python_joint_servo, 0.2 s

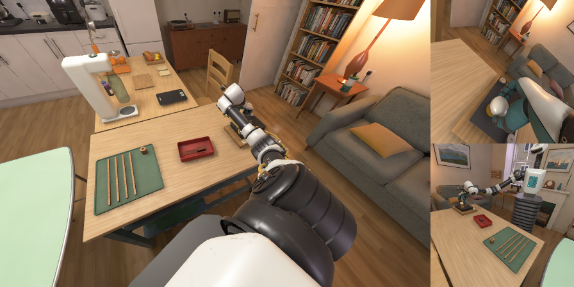R joints 23 47 72 7 -93 84, 408 -671 879, 3 -1 -100, -17 -98 0, 38, tips 15 19 124, 24 73 125, 6 72 125, -10 43 56, -22 42 51. Torso joints 331. Base. Head -47 48. Camera 67 -63 1427, 42 -48 -77, -73 -69 3
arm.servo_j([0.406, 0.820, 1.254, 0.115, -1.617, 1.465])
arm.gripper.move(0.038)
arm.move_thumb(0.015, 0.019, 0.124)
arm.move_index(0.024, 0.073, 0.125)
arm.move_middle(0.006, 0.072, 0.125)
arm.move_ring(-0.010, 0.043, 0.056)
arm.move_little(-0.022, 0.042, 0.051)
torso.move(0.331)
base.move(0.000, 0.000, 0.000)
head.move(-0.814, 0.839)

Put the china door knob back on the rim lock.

arm.servo_j([0.408, 0.819, 1.250, 0.113, -1.614, 1.464])
arm.gripper.move(0.023)
arm.move_thumb(0.018, 0.048, 0.116)
arm.move_index(0.022, 0.057, 0.121)
arm.move_middle(0.006, 0.059, 0.121)
head.move(-0.812, 0.839)
